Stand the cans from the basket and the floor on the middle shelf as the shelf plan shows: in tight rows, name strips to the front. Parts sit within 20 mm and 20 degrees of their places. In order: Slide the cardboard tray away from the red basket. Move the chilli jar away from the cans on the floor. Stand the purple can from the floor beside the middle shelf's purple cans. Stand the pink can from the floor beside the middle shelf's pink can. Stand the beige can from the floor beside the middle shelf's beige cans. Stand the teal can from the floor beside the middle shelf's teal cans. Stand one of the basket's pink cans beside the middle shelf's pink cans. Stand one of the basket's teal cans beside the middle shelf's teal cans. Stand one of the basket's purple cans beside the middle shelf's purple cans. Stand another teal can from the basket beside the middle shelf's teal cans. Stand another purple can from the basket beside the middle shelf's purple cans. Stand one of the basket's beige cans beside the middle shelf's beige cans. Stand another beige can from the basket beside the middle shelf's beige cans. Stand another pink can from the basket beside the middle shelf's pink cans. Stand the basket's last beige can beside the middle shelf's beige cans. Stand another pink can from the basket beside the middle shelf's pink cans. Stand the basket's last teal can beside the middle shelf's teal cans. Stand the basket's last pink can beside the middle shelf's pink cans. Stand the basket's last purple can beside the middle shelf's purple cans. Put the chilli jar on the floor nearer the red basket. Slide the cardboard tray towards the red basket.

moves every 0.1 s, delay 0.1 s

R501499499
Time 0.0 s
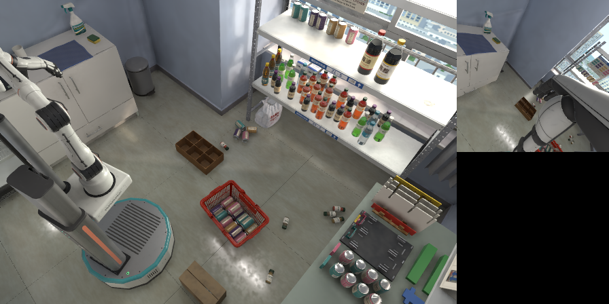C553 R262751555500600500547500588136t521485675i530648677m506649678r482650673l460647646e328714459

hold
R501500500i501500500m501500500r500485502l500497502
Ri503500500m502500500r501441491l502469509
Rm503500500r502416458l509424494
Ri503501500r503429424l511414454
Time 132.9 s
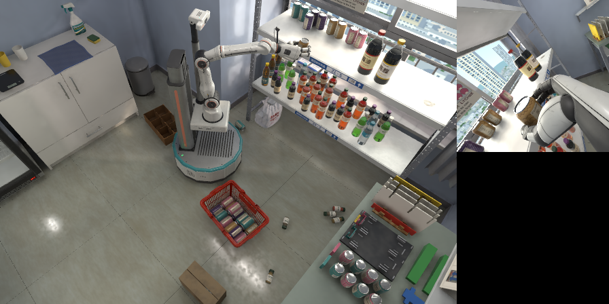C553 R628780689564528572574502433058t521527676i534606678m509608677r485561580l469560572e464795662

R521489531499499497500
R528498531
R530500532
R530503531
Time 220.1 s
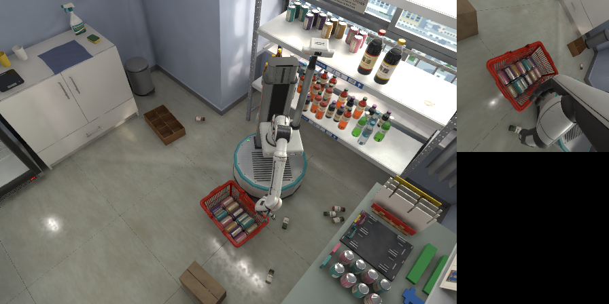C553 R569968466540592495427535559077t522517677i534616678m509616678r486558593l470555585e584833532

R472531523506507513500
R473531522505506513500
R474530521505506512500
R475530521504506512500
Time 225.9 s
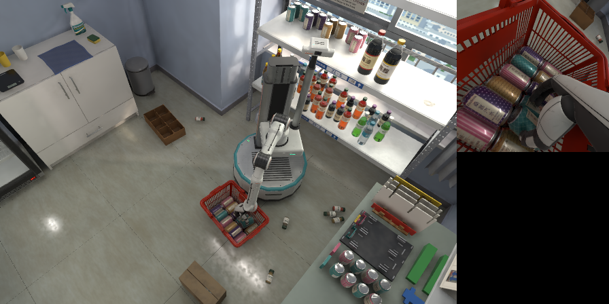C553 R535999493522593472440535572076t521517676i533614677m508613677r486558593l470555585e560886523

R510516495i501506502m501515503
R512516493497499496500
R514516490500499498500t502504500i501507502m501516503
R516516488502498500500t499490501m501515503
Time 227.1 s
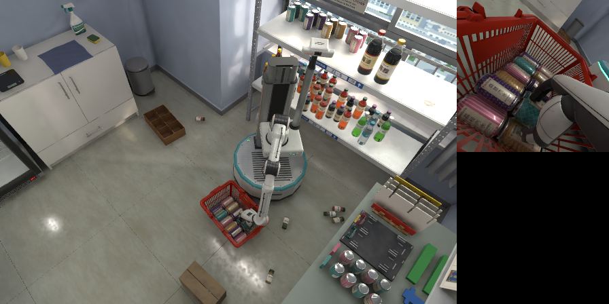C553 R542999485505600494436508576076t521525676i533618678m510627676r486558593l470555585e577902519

R502511502497501497500t500507500i500488500m499488502
R501510502498501498500i500501501m499488502
R501510502498500499500t500499500m500489501
R502509501499500499500t500495500m500488500
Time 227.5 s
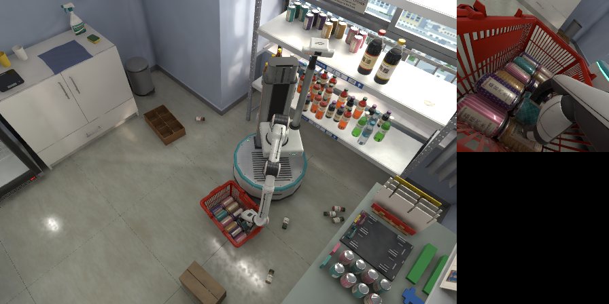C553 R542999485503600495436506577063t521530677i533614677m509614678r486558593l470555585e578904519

R503509501500500499500t501507499i500495500m500496499r500500499l501500499
R502509501500500499500t502520496i499489499m500491497r500500496l501501496
R502508501t502530493i499484499m499487496
R502506501499500498500r500500496l501501496
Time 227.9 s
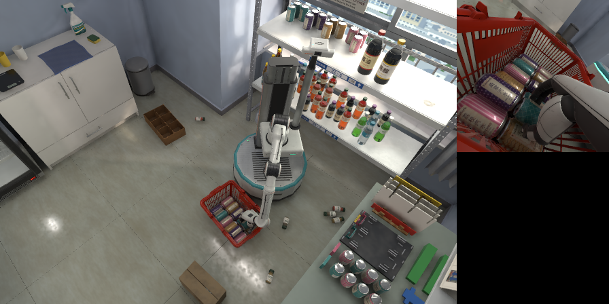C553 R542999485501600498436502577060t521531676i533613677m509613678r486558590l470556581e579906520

Rt502529493i499483499m499485497r499500496l501501496
R501506502499500498500r499500496
Rr500501496l500501497
Rr500501496l500501497
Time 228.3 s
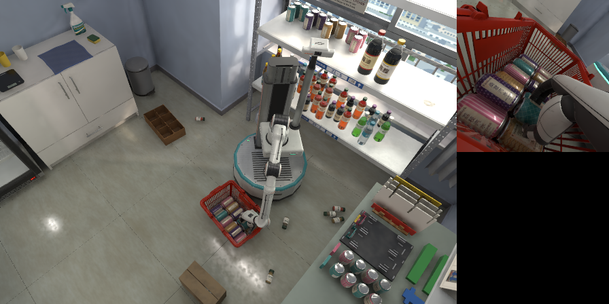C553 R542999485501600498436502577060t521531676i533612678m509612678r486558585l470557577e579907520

hold
Rr500501496l500501497
R501504502
R501498502
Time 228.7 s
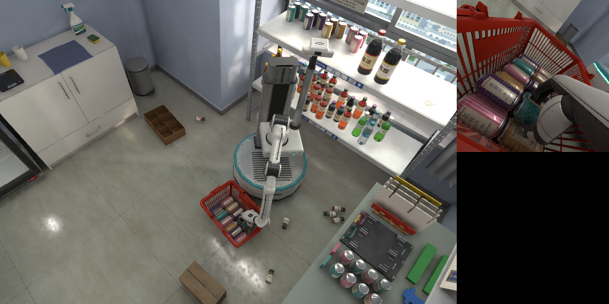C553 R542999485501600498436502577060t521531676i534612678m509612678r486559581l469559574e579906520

R501491502i499484498r499502498l500501499
R501482500
R500473499
R498463500
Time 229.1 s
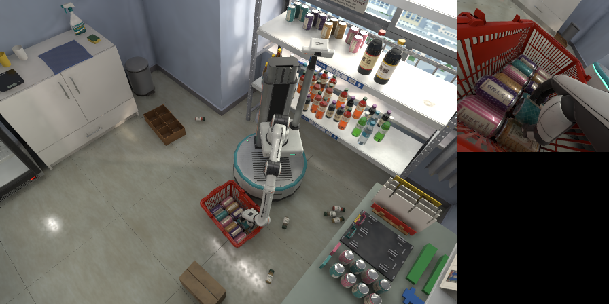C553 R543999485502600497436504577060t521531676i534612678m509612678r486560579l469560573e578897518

R496455501
R494447501501500500500
R494446502
R494446502
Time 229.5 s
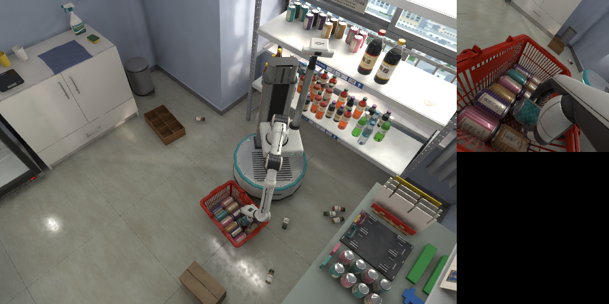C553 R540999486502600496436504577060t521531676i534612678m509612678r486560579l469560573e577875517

R495447502
R497449500501499501500
R499452498501498502500
R502453495501497502500
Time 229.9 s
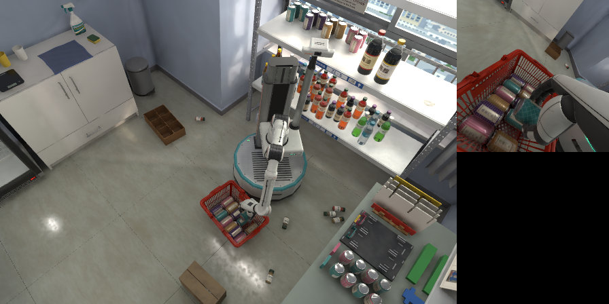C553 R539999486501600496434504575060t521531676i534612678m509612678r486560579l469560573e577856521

R505452492500496503500
R508451491500494504500
R510452490500493505500
R512451488499493506500
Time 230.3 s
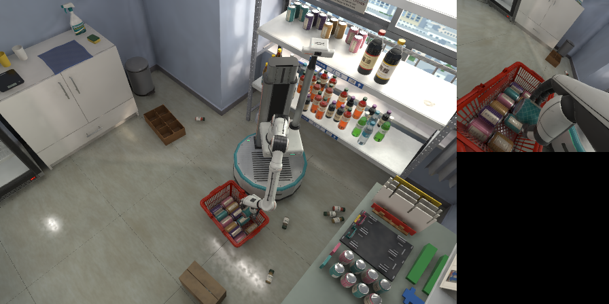C553 R542987482496600495428500569060t521531676i534612678m509612678r486560579l469560573e583840527

R514452487499493506500
R516451486499492506500
R517452487498492506500
R518453488498492507500
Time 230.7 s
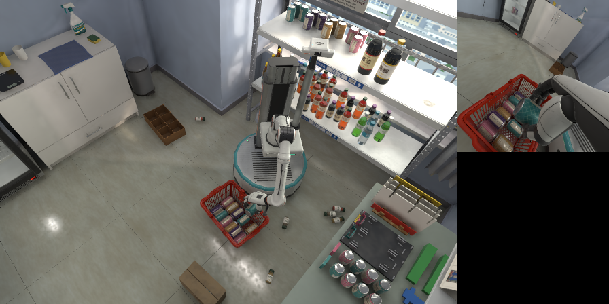C553 R548966476488599492420495560060t521531676i534612678m509612678r486560579l469560573e591828534

R520452487497491507500
R522453488497491507500
R522453489496491507500
R523452489495491507500
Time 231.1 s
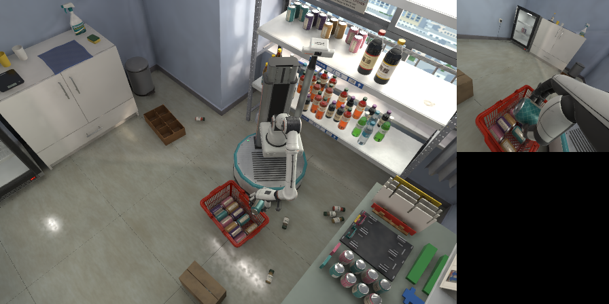C553 R557945470478596484413489549060t521531676i534612678m509612678r486560579l469560573e599817544

R524452490495492507500
R526452492495492507500
R526453493495492507500
R526453494494492507500
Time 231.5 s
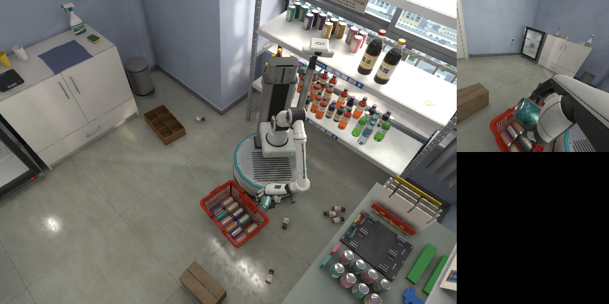C553 R568923466471592473409483538060t521531676i534612678m509612678r486560579l469560573e605809555

R526454496493492507500
R527454498493492506500
R527453499493492506500t504530493i498484498m500487497r500501500
R526454501492492506500
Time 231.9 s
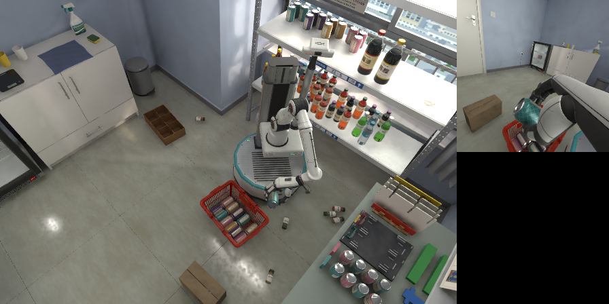C553 R579903464466585460407477529060t521531676i534612678m509612678r486560579l469560573e608803568

R526454503491492506500
R526454505491493505500
R526454507491493504500
R525454509491493504500
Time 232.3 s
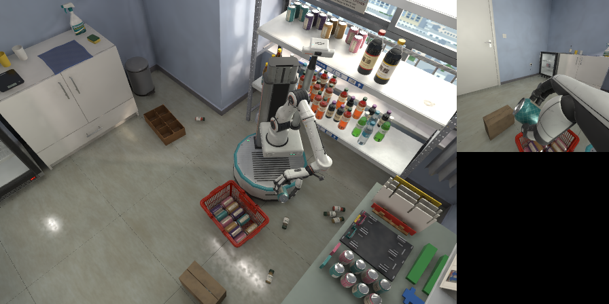C553 R591882465465576445406473521060t521531676i533612678m509612678r486561580l469560573e607798581

R524454511490493504500
R522455513490493504500
R521456515489494503500
R520457517489494502500
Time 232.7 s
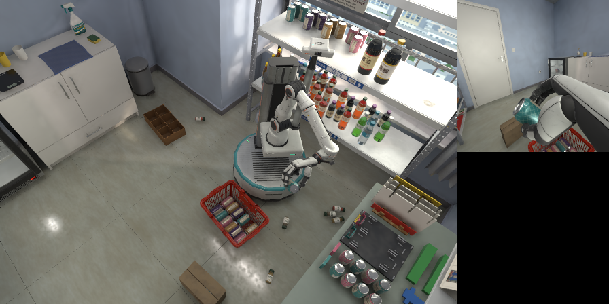C553 R602862470468564431406470516060t521531676i533612678m509612678r486561580l469560573e603795594

R518458518490494502500
R514461520490494502500
R511465519490495501500
R507473516493496501500
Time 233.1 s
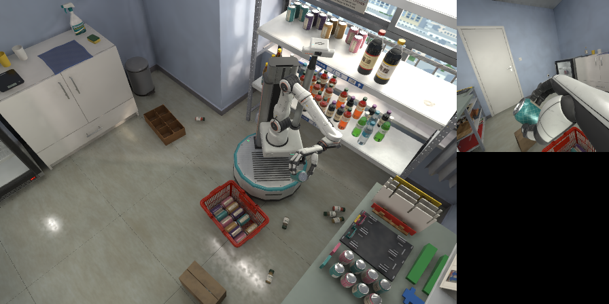C553 R609845477473552419405470512060t521531676i533612678m509612678r486561580l469560573e596794605

R504482511495497500500
R501491505497499500500
hold
hold
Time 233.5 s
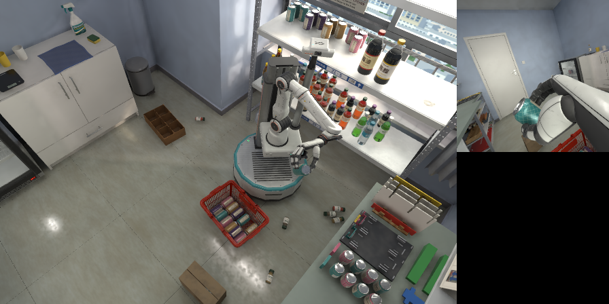C553 R610840480475548416405470511060t521531676i533612678m509612678r486561580l469560573e593795608

hold
R499499501
hold
R499499501
R499499501
hold
R499499501
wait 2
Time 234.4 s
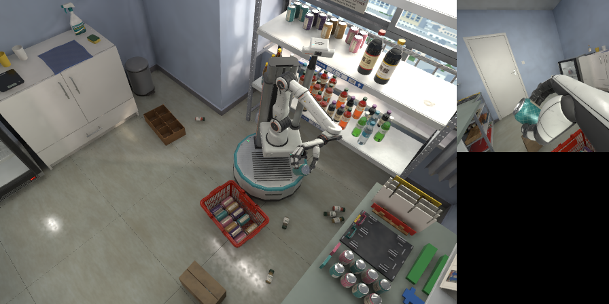C553 R610840480475548416405470511060t521531676i533612678m509612678r486561580l469560573e593795609

B499500501
B497498505
B493496512
Rt502530492 B488495518
B484494524
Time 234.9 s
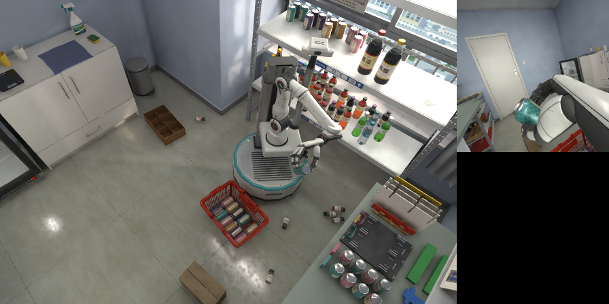C553 R612840482477548416405470509060t521531676i533612678m509612678r486561580l469560573e592795611

B481491530
B478489536
B474487543
B471486548
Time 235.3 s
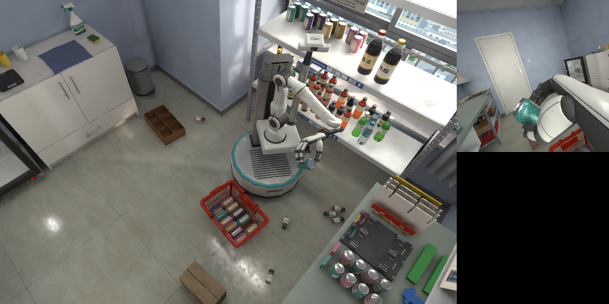C553 R621840493485548414405470500059t520531676i533612678m509612678r486561580l469560573e588795620

B468485553
B466483557
B463481561
B460480565
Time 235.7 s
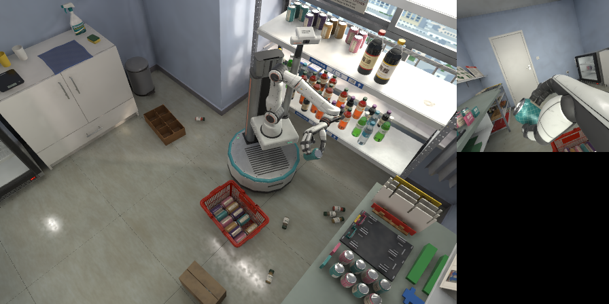C553 R634840513500548412406470484059t520531676i533612678m509612678r486561580l469560573e579795633

B458478570
B456477573
B454476577
Rt505530492 B453476578
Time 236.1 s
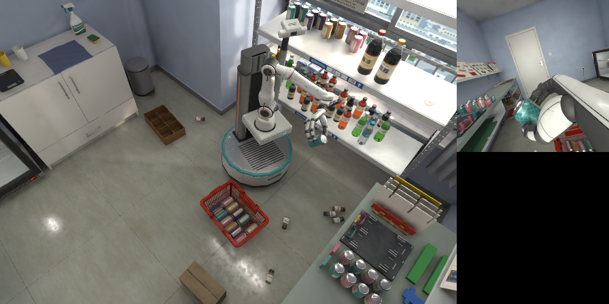C553 R645840542519548414412470464059t520531676i533612678m509612678r486561580l469560573e565795647

B453475579
B450474583
B450474583
B450473584
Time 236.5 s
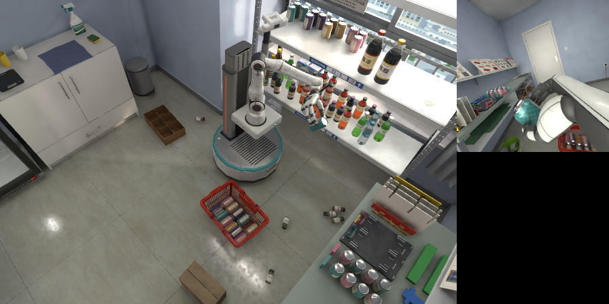C553 R649840576539548422423470443060t521531676i533612678m509612678r486561580l469560573e546795659

B450473585
B449473585
B450474583
B451474582
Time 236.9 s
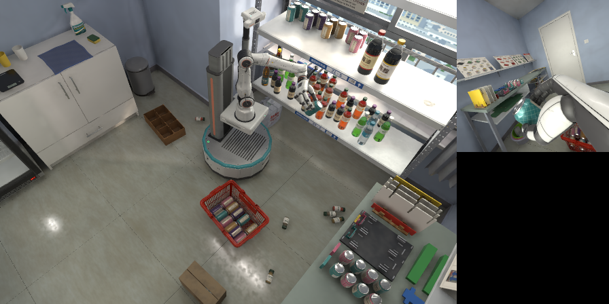C553 R644840612558548434440470426060t521531676i533612678m509612678r486561580l469560573e524795666

B453475579
B453476578
B455477576
B456477573
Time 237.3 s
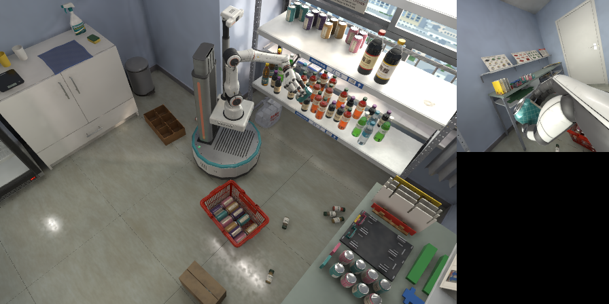C553 R632840644572548450460470413060t521531676i533612678m509612678r486561580l469560573e502795667

B458478568
B461480564
B464482561
B466484557
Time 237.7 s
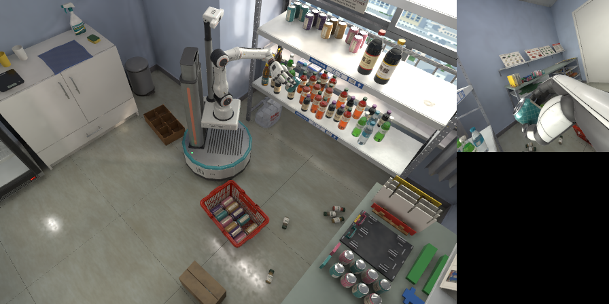C553 R615840668581548466479470407060t521531676i533612678m509612678r486561580l469560573e484795663

B469485551
B472486547
B475488540
Rt503529492 B478490535
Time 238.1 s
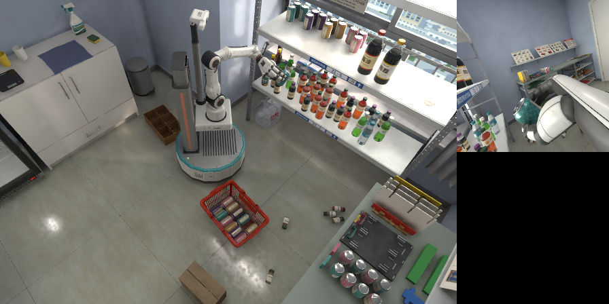C553 R600840683585548479493470405060t521531676i533612678m509612678r486561580l469560573e472795659

B482491529
B486493523
B490495517
B494498511
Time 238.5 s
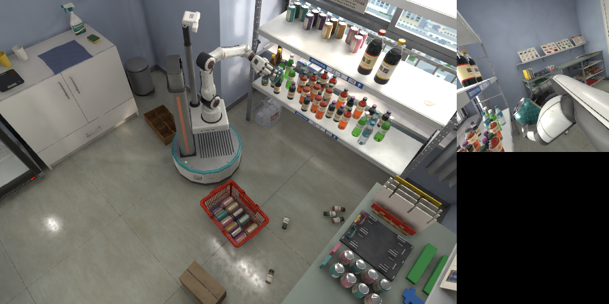C553 R591840690587548486501470405060t521531676i533612678m509612678r486561580l469560573e466795656

B497499505
hold
hold
hold
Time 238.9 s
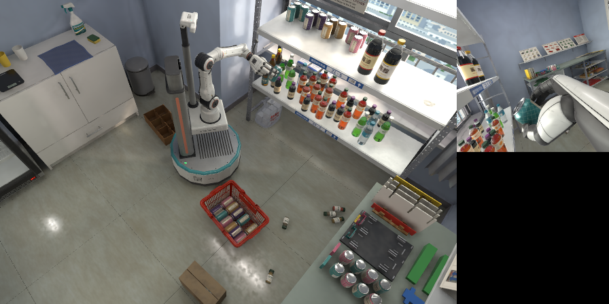C553 R589840692587548487503470405060t521531676i533612678m509612678r486561580l469560573e465795655

hold
R500494504500499499500
R501488508501499498500
R501483513502499496500
R501479517502498495500
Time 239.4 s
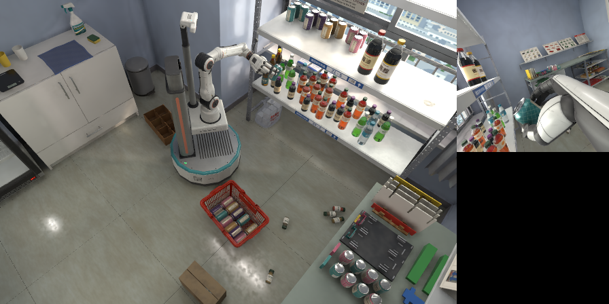C553 R590837694588547489503471404060t521531676i533612678m509612678r486561580l469560573e466795656

R500475519502497494500
R499474518502497494500
R498473518503497494500
R497473518503497494500
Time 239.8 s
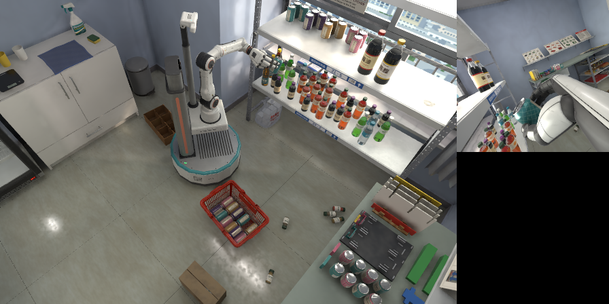C553 R590826703592539493504474404060t521531676i533612678m509612678r486561580l469560573e467795657

R496472518503497493500
R494472517503497493500
R493472517504497493500
R493472516504497494500
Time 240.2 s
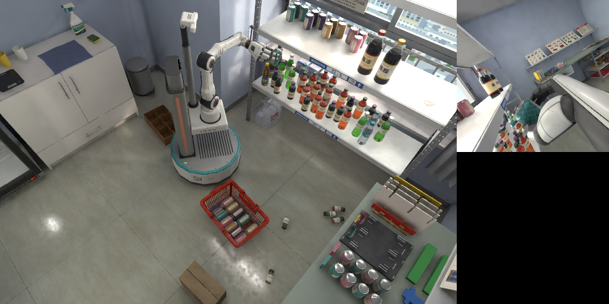C553 R588813711595531499506478403060t521531676i533612678m509612678r486561580l469560573e468795658

R493473515504497494500
R492473514504497494500
R491473514504498494500
R491473514504498494500
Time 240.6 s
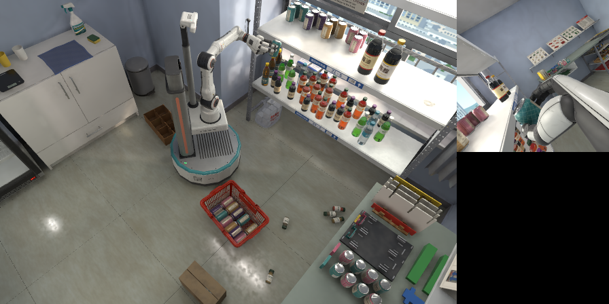C553 R585801719597522504508484402060t521531676i533612678m509612678r486561580l469560573e468794659

R491475513504497494500
R491475512504497494500
R492476512504498494500
R492478511504498495500
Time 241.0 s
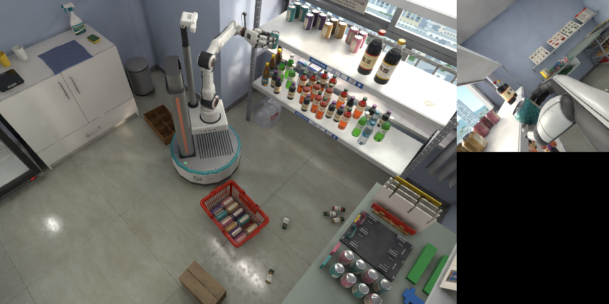C553 R581790725599514508510489401060t521531676i533612678m509612678r486561580l469560573e469794660

R493479511504498495500
R494480511503498496500
R495482511503498496500
R496484511504498496500
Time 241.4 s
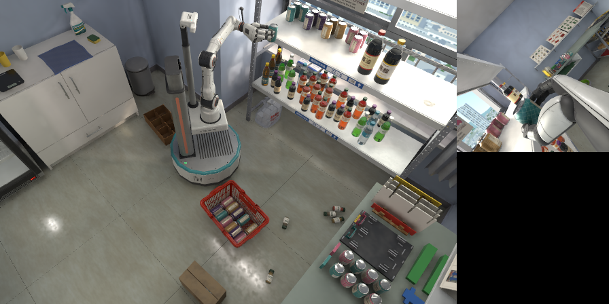C553 R578781731599508511512494401060t521531676i533612678m509612678r486561580l469560573e470794662

R499486511503498496500
R500488511502499497500
R502490511502499498500
R505493512502499498500
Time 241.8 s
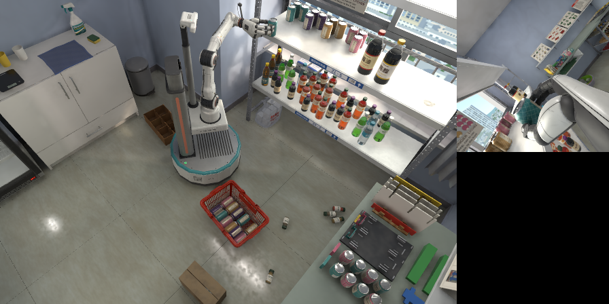C553 R578776736599503513513497401060t521531676i533612678m509612678r486561580l469560573e472795667

R509497513
R513501515
R519508520500499499500
R522514522
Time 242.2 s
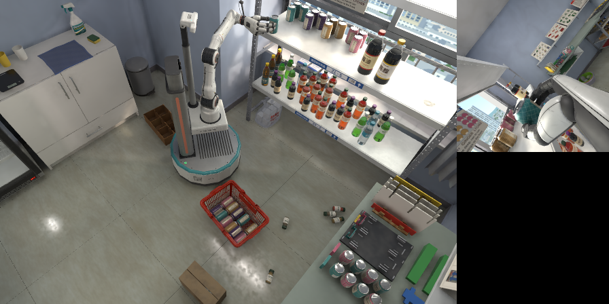C553 R583775743599501513513499401059t521531676i533612678m509612678r486561580l469560573e476796675

R518516517
R511512510
R504506504
hold
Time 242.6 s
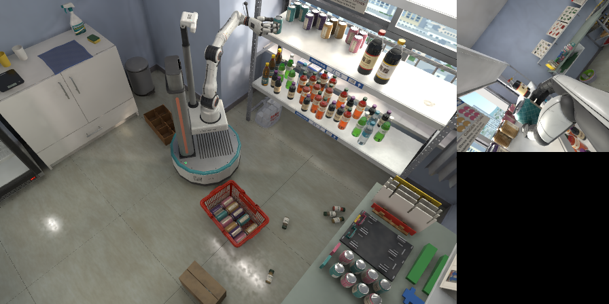C553 R590782751599501514514499401060t521531676i533612678m509612678r486561580l469560573e479798682

R499498498
hold
hold
hold
